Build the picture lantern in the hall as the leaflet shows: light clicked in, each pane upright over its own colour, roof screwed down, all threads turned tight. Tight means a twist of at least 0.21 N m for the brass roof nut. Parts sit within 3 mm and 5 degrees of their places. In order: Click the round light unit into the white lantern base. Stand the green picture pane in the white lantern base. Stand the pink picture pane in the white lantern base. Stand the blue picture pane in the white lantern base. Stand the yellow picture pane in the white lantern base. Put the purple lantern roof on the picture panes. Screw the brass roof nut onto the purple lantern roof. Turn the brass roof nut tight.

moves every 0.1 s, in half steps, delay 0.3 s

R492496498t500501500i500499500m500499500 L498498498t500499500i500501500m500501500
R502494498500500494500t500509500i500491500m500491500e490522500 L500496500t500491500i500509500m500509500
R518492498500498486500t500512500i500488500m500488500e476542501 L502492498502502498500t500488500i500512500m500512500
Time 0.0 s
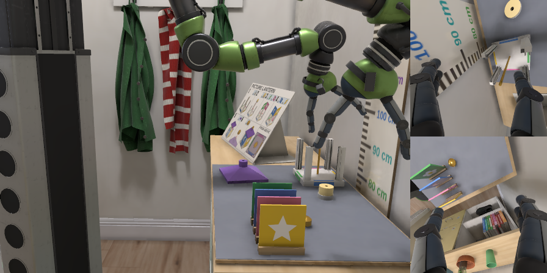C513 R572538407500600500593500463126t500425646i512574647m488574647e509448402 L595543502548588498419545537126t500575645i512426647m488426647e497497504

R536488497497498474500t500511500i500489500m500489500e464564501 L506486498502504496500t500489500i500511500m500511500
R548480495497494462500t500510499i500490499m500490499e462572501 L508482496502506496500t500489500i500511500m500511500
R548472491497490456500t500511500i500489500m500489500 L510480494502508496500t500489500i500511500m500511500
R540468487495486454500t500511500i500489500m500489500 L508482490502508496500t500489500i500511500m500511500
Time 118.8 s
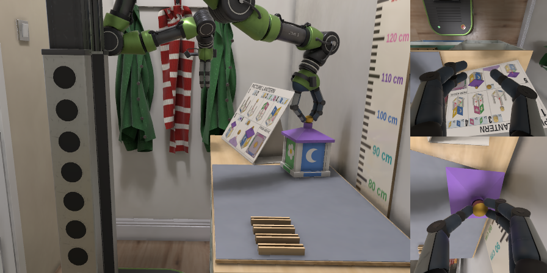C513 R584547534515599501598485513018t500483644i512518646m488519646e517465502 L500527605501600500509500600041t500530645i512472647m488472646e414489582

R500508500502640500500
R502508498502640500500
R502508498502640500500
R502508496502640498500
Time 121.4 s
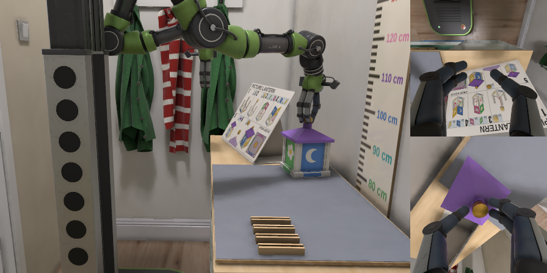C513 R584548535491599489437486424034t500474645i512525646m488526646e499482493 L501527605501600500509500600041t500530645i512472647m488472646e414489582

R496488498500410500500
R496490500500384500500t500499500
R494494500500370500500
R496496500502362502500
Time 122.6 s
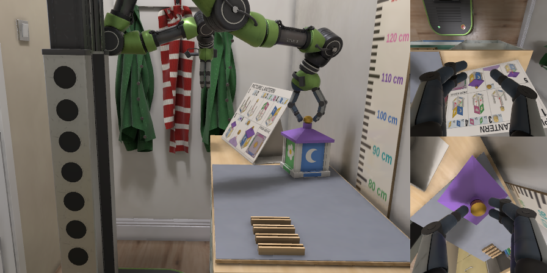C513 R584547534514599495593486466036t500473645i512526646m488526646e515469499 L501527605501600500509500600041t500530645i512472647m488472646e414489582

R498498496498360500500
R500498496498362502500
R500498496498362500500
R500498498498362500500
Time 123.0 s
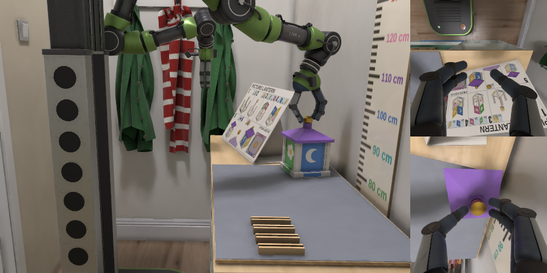C513 R584547534513599507587485547036t500473645i512526646m488526646e517465503 L501527605501600500509500600041t500530645i512472647m488472646e414489582

R500498496500360500500
R498498498498360500500
R500498498498360498500
R500500498500362498500
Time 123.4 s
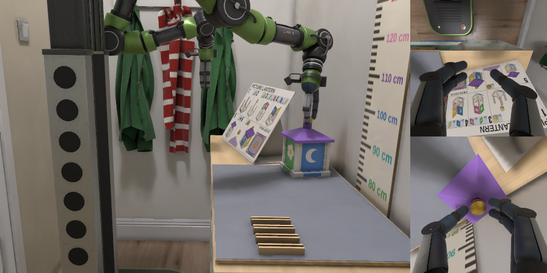C513 R585547534503599514523485596036t500473645i512526646m488526646e512469504 L501527605501600500509500600041t500530645i512472647m488472646e414489582

R500500498500362498500
R500500500500362498500
R500498500500362498500
R500498500500362498500
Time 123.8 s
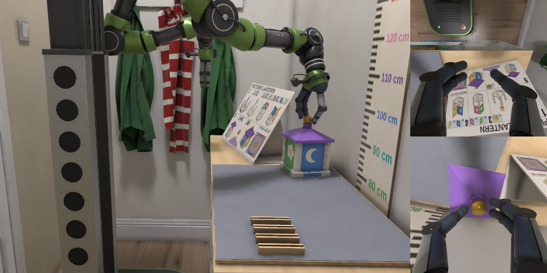C513 R585547534491599512443485581036t500473645i512526646m488526646e504477501 L501527605501600500509500600041t500530645i512472647m488472646e414489582

R500498500500376498500
R500498500500398498500
R500498500502432498500
R498498500502464498500
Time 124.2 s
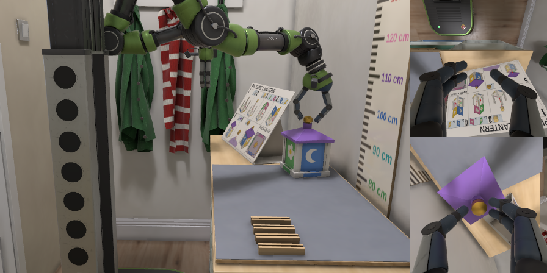C513 R585547534485599501402485513036t500473645i512526646m488526646e498482497 L501527605501600500509500600041t500530645i512472647m488472646e414489582

R498500498
hold
hold
R498498498500500500500
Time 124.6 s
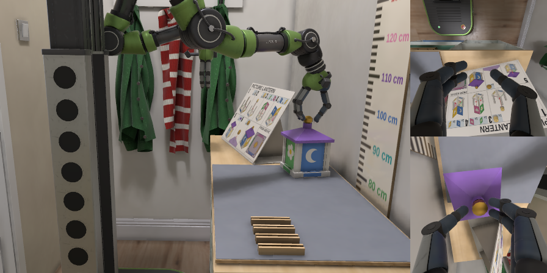C513 R585547534487599498402486483036t500473645i512526646m488526646e497483495 L501527605501600500509500600041t500530645i512472647m488472646e414489582

hold
Rt500504500i500496500m500496500
hold
Rt500504500i500496500m500496500
Rt500504500i500496500m500496500
Rt500504500i500496500m500496500
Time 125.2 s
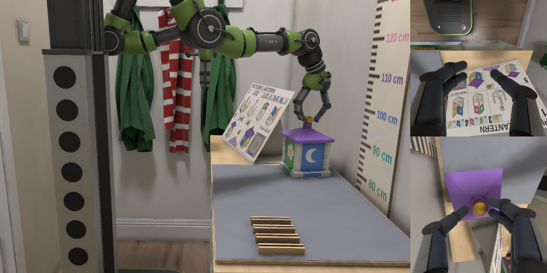C513 R585547534487599497402486483031t500476645i512523646m488523646e497483495 L501527605501600500509500600041t500530645i512472647m488472646e414489582

Rt500504500i500496500m500495500
Rt500504500i500501500m500501500
Rt500504499i500497499m500496499
Rt500514494i500489496m500488495
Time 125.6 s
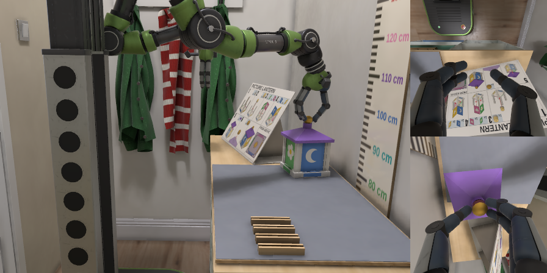C513 R585547534487599497402486483023t500480645i512520646m488520647e497483495 L501527605501600500509500600041t500530645i512472647m488472646e414489582

Rt500522489i500481493m500480492
R498502498500518500500t500524488i500479492m500478491
R496508498500554500500
R496510496500590500500
R496510496500618500500
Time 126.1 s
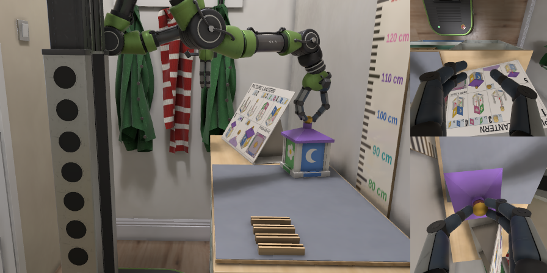C513 R585547534486599498402486485019t500483644i512518646m488520646e497483495 L501527605501600500509500600041t500530645i512472647m488472646e414489582

R494510496500632500500
R494510498500640500500
R494510498498642500500
R494508498498642500500
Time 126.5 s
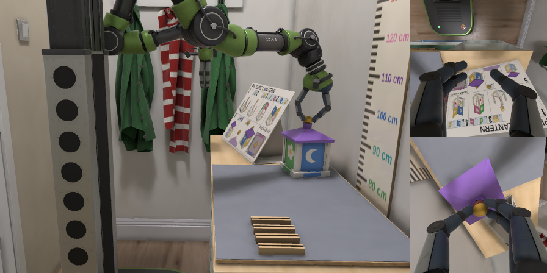C513 R585547533487599507412486545019t500483644i512518646m488520646e500480498 L500527605501600500509500600041t500530645i512472647m488472646e414489582

R494508500498640502500
R496508500498640502500
R496508502498642502500
R496508502498642502500
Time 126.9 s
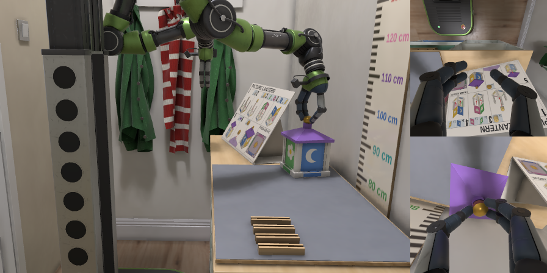C513 R584547533497599514476485596019t500483644i512518645m488519646e507474502 L500527605501600500510500600041t500530645i512472647m488472646e414489582

R494510500500642502500
R494510500500642502500
R494510500500638502500
R496508500500632502500
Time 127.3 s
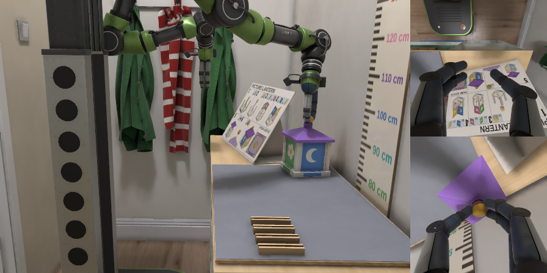C513 R584547534509599512556485581018t500482644i512517645m488519646e515466505 L500527605501600500509500600041t500530645i512472647m488472646e414489582

R498508500502618502500
R498508498502602502500
R498508498502586502500
R498508498502578502500
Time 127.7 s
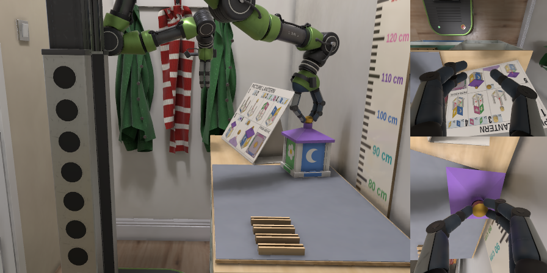C513 R584548534515599502597485517018t500482644i512517645m488519646e517465503 L500527605501600500509500600041t500530645i512472647m488472646e414489582

R498508498502576502500
R498508496502574500500
R498508496502574500500
R498508496502574500500
